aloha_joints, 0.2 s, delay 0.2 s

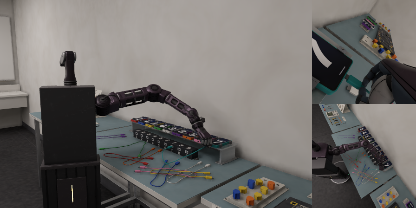R joints 131 70 85 70 -143 -31 45, -108 -706 91, 1 -4 -100, -94 -34 0, 0, tips 15 31 90, 16 44 91, 6 38 53, -8 36 47, -18 35 43. Torso joints 651. Base. Camera -1368 -94 569, 95 -25 -17, -25 -97 1
[2.293, 1.227, 1.485, 1.218, -2.493, -0.545, 0.788, 0.00, 0.015, 0.031, 0.090, 0.016, 0.044, 0.091, 0.006, 0.038, 0.053, -0.008, 0.036, 0.047, -0.018, 0.035, 0.043, 0.651, 0.000, 0.000, 0.000]

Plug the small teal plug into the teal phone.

[2.264, 1.242, 1.508, 1.171, -2.510, -0.571, 0.821, 0.00, 0.017, 0.046, 0.081, 0.019, 0.030, 0.081, 0.006, 0.038, 0.053, -0.008, 0.035, 0.047, -0.018, 0.035, 0.043, 0.651, 0.000, 0.000, 0.000]
